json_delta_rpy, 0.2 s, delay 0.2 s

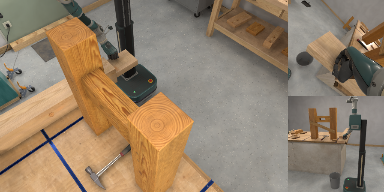R 233 -351 989, 3 0 -100, 99 14 3, 0, tips 17 37 106, 19 53 107, 6 44 70, -10 40 62, -21 39 56. Camera 1265 -947 2204, -44 37 -82, 66 75 -1

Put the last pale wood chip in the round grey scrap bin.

{"arm": {"position": {"x": 2.1, "y": 0.2, "z": 6.0}, "grip": 0.01}}
